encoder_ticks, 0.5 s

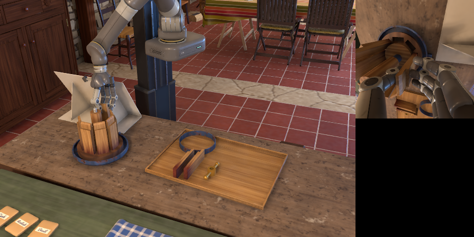R joints 50 49 -50 123 67 53 77, 76 -475 175, 16 -14 -98, -34 92 -19, 11, tips 0 -39 177, 30 4 174, 0 -5 166, -30 4 174. Torso joints 933. Base. Camera 1409 -1296 957, -62 61 -49, 71 71 -2
2622,2605,1475,3449,2806,2646,2925,11,0,-39,177,30,4,174,0,-5,166,-30,4,174,933,0,0,2048

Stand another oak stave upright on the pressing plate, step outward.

2616,2612,1476,3450,2823,2633,2923,0,0,-25,174,30,5,175,0,-16,159,-30,3,174,933,0,0,2048
